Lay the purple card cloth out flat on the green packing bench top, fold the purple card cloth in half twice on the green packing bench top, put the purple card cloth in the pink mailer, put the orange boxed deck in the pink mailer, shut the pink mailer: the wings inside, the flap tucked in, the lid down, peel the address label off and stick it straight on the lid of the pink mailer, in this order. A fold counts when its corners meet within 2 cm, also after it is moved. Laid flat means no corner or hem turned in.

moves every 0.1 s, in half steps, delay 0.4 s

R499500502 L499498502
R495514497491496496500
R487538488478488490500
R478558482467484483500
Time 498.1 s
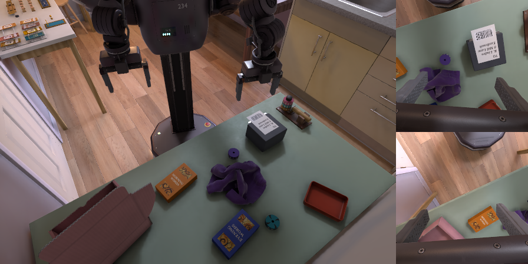C552 R440627396500600500598500520110e380551441 L544638395500600500598500520110e569557465

R473570476458480479500
R474574475455478476500
R475572475455478476500
R479566478458480479500
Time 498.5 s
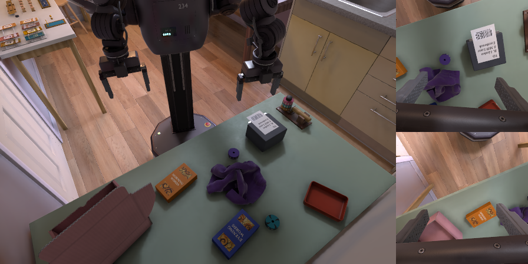C552 R439633393505599489596498526110e375554442 L544638395500600500598500520110e569557465

R482556481461482482500
R483550485465484485500
R485548488469484486500
R487546488471486486500e496652594
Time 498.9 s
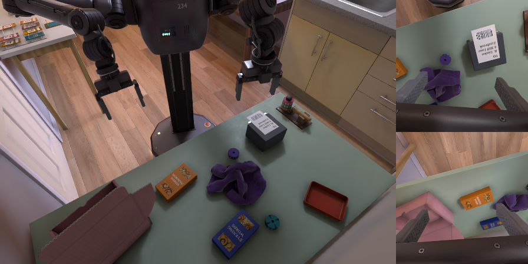C552 R433647388524590463591493541110e353576450 L543638395500600500598500520110e569557465

R485546488471486486500e514628597
R485546488469484486500
R483546487469484486500 L501500502
R485528494478486498500 L488504505500506500500
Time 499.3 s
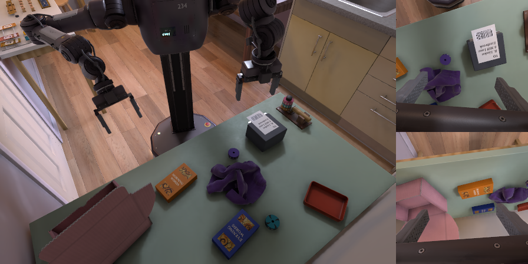C552 R430659384541573446583494555110e342610467 L543638395500600500598500520110e569557465

R490504506490488514460 L470508505500512500500
R487496517500482533460 L443524506500522500500
R479502532505474551460 L416542507500534500500
R473514540510466558460 L403556508500540500500e465510460
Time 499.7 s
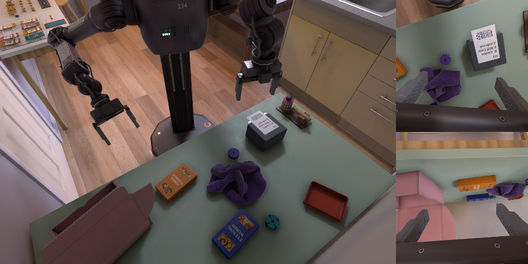C552 R426670380556554437576498565110e346633488 L543638395500600500598500520110e569557465

R470524544511460561460 L402564510500540500500e460514455
R470530544514454559460 L404568510499540502500e457522452
R472532542516452556462 L407570509499540502500e451526450
R472532542520450551500 L409572509498540501500e443528450
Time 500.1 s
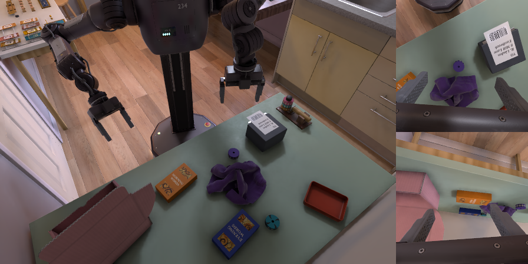C552 R422672385549568446560519578083e344627485 L528645396500600500600500499110e566559461

R471532542523448547500 L407572509498540501500
R471534542524448543500 L409572509499540502500
R473530540525448538500 L409572509500540500500
R479522534524458529500 L409572509500540500500e417540462
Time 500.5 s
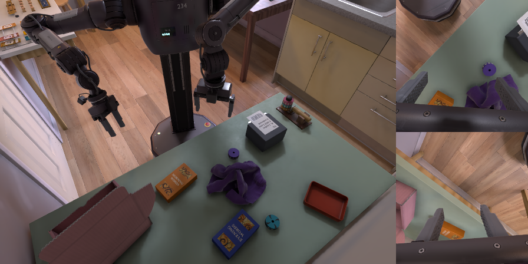C552 R415679394529590468517528595052e342610469 L506661397501600501595500468110e556563450

R486514523518472519500 L411572510499540502500e413542469
R492508514510486511500 L411572510498540501500
L413570508498538501500e424572476
R501498504500498500500 L430556507500530500500e447576482
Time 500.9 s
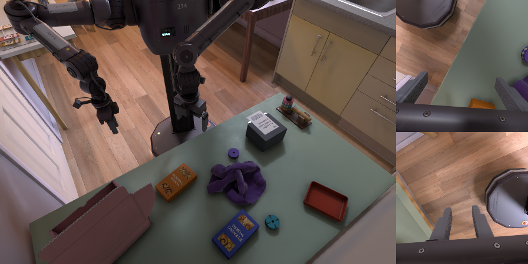C552 R409685401509599491477511597032e348591450 L488676398501600500583500444110e541571440

L455538507500522500500e466562489
L476520504498512501500
hold
hold
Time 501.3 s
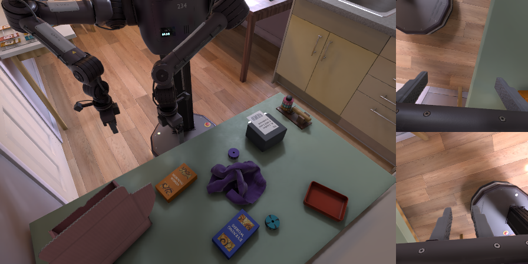C552 R407688404500600500463500593032e354585443 L465694400500600500559500419110e522582433

hold
hold
hold
hold
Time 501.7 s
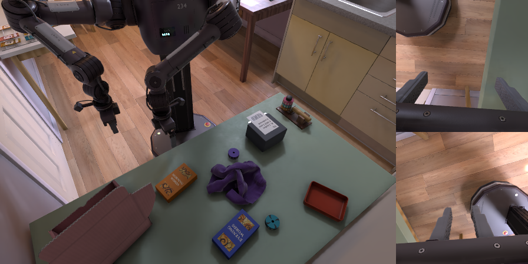C552 R407688404500600500463500593032e354585443 L461698400500600500553500415110e518590432

R503496505 L503498505
hold
R501498502
hold
L502498501
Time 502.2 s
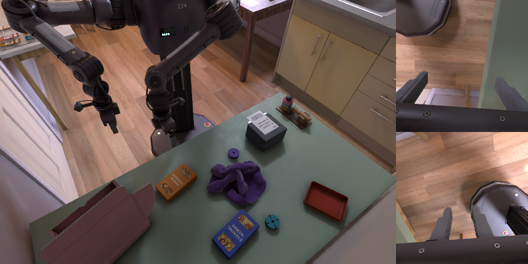C552 R407688404500600500463500593032e354585443 L461698400500600500553500415110e518590432

R501496502 L501496502
R501484502e503482497 L501484502e496490501
R501468502e503466497 L501468502e496472501
R501456502e502458499 L503456503e496462501
R501454502e500462500 L503454503e498464499
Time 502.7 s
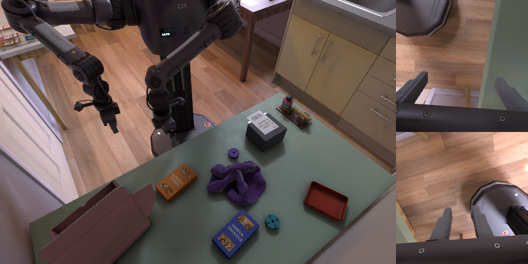C552 R407688404500600500463500593032e354585443 L461698400500600500553500415110e518590432

R501456502e501462498 L501458502e496466499
R501466502e504460493 L501468502e492468500
R501482502e504472491 L501484502e492482500
Re504492493
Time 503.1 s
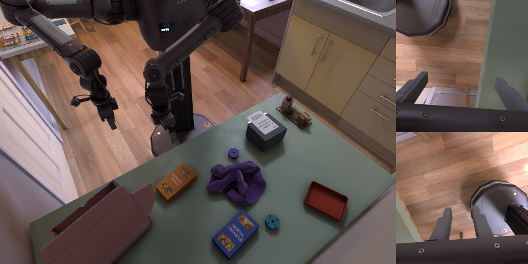C552 R407682404500600500463500593032e354579444 L461692400500600500553500415110e518584432

hold
hold
hold
hold
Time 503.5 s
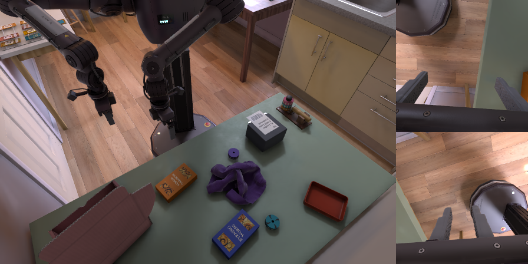C552 R407675405500600500463500593032e354572443 L461685400500600500553500415110e518577432

B504498502
B511494507
B521490512
R499502496 B529486517
B537482521
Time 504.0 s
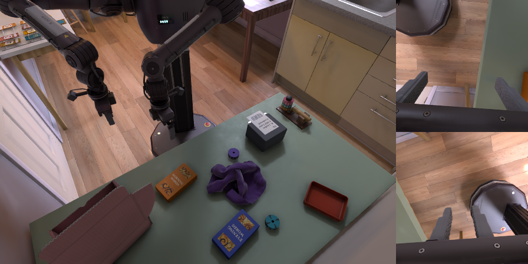C552 R407675404500600500463500593032e354572443 L461685400500600500553500415110e518577432

B542479525
B545478527
B545478527
B544479526
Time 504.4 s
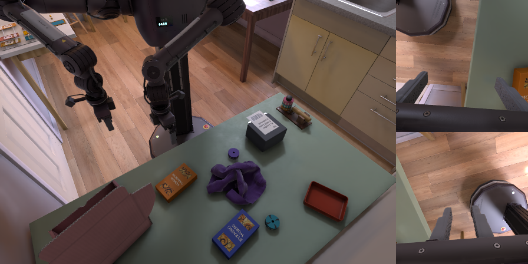C552 R408674394500600500460500592032e354572430 L462685392500600499556499417110e518577425

L503496505500500500500 B541480524
B537482522
B530485518
B522489514
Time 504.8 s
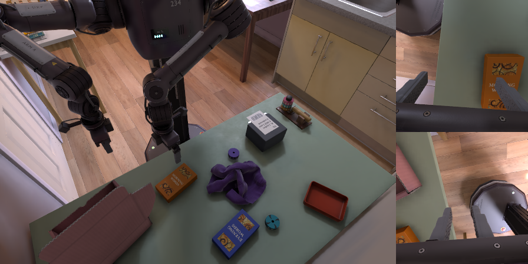C552 R413675368500600500452500588032e356572400 L467685370500600500563500422110e520577408

B514494508
hold
hold
hold
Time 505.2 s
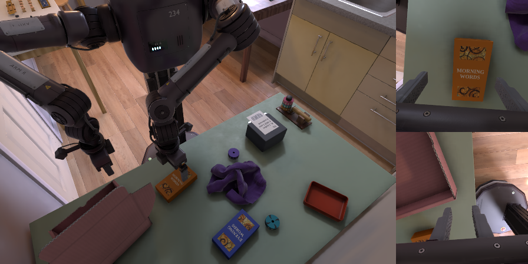C552 R418675348500600500447500585032e359572375 L472685354500600500567500426110e523577394

hold
L501502498
hold
hold
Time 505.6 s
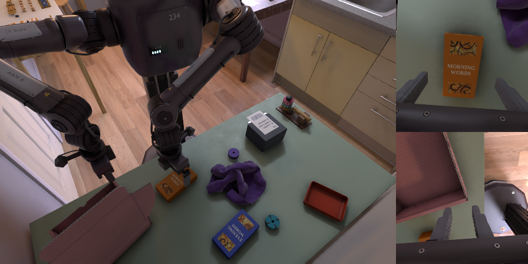C552 R420675342500600500445500584032e360572370 L474685349500600500569500427110e524577391

hold
L501500504
L499510502
L498524501e497532495
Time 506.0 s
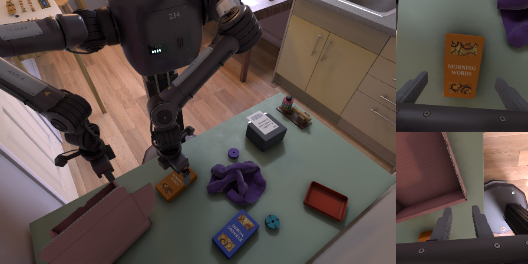C552 R420675342500600500445500584032e360572370 L474685349500600500569500427110e523577391

L498546501e498554493
L498562499e493572494
L498558501e492568498
L501544502e496554501
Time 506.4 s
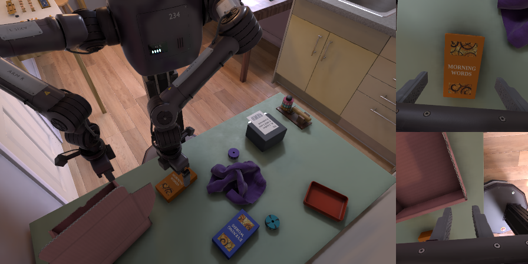C552 R420675342500600500445500584032e360572370 L474686349500600500569500427110e523578391

L501526502
L501514504
hold
L501500502
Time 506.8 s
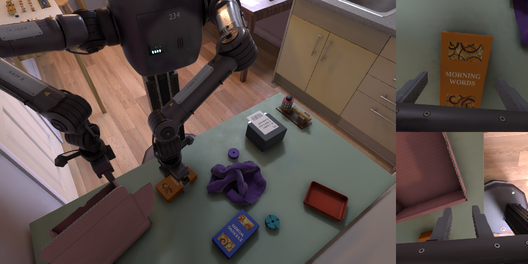C552 R420675342500600500445500584032e360572370 L473697348500600500569500427110e523591390

L502498501500500500495
hold
hold
hold
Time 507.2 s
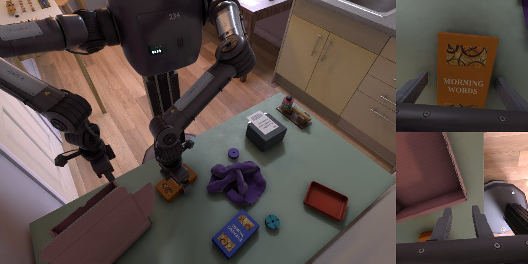C552 R420675342500600500445500584032e360572370 L473702349500600500569500427110e522595390

L501498504500500500495
hold
L501498502499500502495
hold
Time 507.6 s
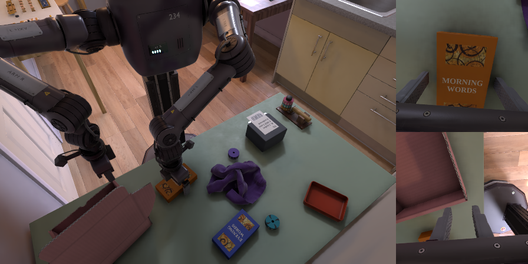C552 R420675342500600500445500584032e360572370 L473702348500600500569500427106e522595390

L501500502500500500495
hold
L499498504500500500495
hold
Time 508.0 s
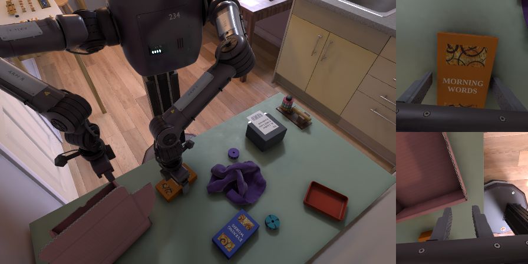C552 R420675342500600500445500584032e360572370 L473702348500600500569500427095e523595390

L501498502498500499495
hold
L501498502500500500495
L501498502
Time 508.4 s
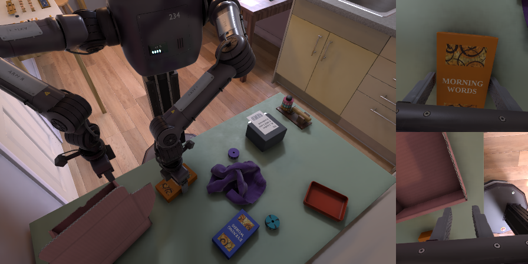C552 R420675342500600500445500584032e360572370 L473702348500600500569500427085e522596390

L501498502500500500495
hold
hold
hold
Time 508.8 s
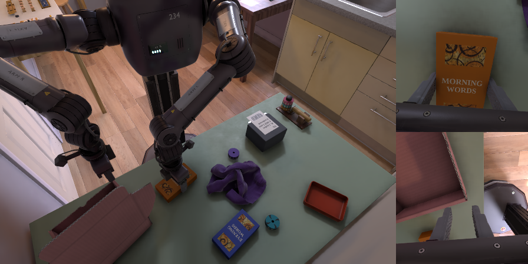C552 R420675342500600500445500584032e360572370 L473702348500600500569500427075e523595390

R510498511502506492500 L503484505
R520498520505514481500 L507464506
R533498533507524465500 L511438507
R544496545510534453500 L515420512
R550494548511538449500 L531420514
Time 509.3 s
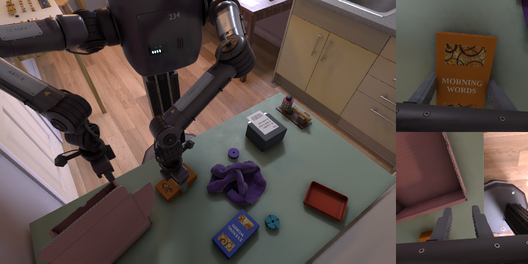C552 R421675342501600500446500584032e360572370 L473702348500600500569500427075e523595390

R551492549512538447500e452620612 L552436514500502500500e549454511
R554492545511538449500 L580462510e563466519
R555494541510538453500 L605484509500502500500e572480525
R561496536510538461500 L617496510502504501500e578484533
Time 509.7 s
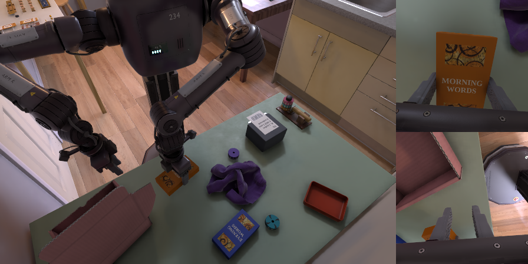C552 R428674350530595504466507594032e349585382 L476688350500600500569500427075e528588391

R564496531509536471503 L615498511500504500500e571488535
R560498522509526488500 L596498511500504500500e556492531
R555502512508518502500 L575498507e539494525
R552504507506516508500e509490420 L565498504e534492521
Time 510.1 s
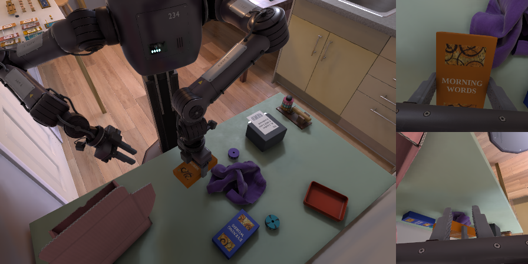C552 R439673358560580499493507600032e342609408 L492681352500600499568499426075e543580395

R546504506508516510500e517496418 L557498504500502500500e529494522
R536502505505510512500e524514432 L544498507e521496516
R526504505503506513500e532538450 L533496507
R526504505503506511500e542556459 L530496506
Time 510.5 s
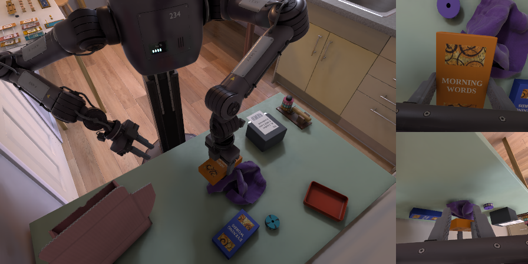C552 R454673363567574489517499599035e343615410 L515681353500600500566500424075e557578403

R528502503505506512500e552564458 L528498505
R528502503505504514500 L528500505
R528502503503504513500 L530498504500502500500
R528502503503506511500 L530498504
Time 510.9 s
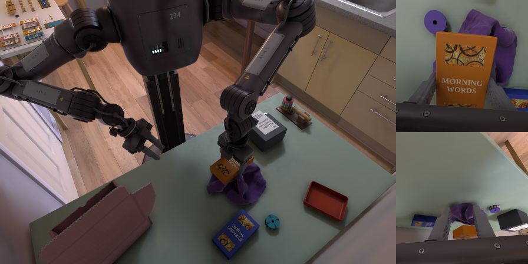C552 R461675363559580487525497597035e348618395 L524681354500600500565500424075e563577407

R530502504503506511500 L528498505
R532502502505506514500e574522439 L531498506
R536500503504506516500e572486415 L536496505498502499500
R536502503504506516500e566452406 L538498506
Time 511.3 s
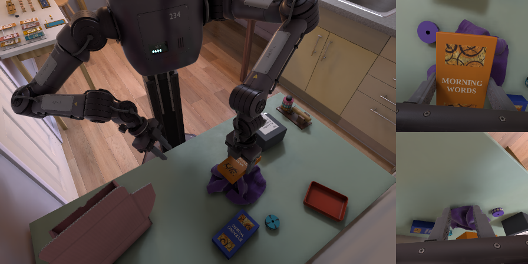C552 R467676363551585487529497596035e360631387 L530681355500600500564500423075e566576410

R535502501504506516500e565434407 L536498505
R532502502506508516500e571432417 L536496505
R532502502506508516500e576434431 L536496505
R540502504506508518500e592430439 L542498507500502500500
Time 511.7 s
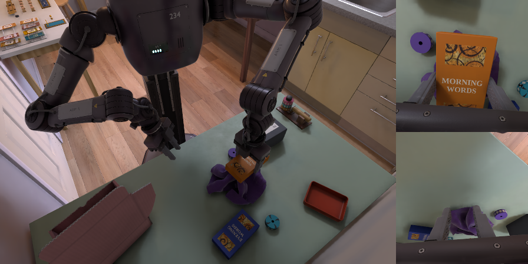C552 R474676364542590488534497594035e375634373 L537681355500600500564500423075e569576413

R557504504508512525500e629416443 L554502508
R571506504509514529500e656410458 L565506511500502500500e522518520
R581508505508514531500e663414485 L574510517e525524525
R592510512509512527500e664422512 L576520524500502500500e527532530
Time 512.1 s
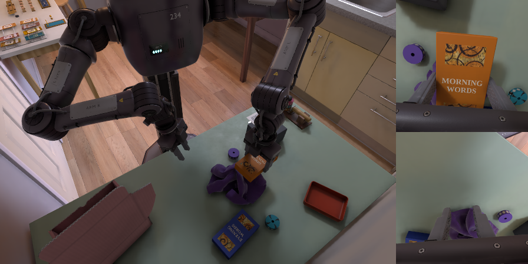C552 R483678364528595490541498591035e391620356 L546681356500600500563500423075e572575416

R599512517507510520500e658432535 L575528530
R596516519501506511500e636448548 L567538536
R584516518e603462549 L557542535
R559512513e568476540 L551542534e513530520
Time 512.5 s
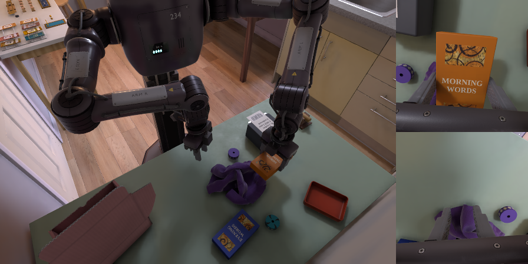C552 R500680364505600495550502587035e423601347 L562683358499600500562500422075e577578422

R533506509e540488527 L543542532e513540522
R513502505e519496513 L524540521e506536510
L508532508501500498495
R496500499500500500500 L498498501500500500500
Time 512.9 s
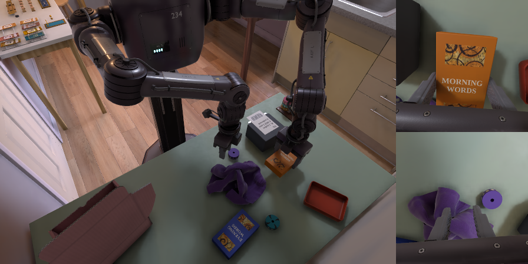C552 R520683368497600496553504585035e452589357 L577693366499600500561500421075e582583429

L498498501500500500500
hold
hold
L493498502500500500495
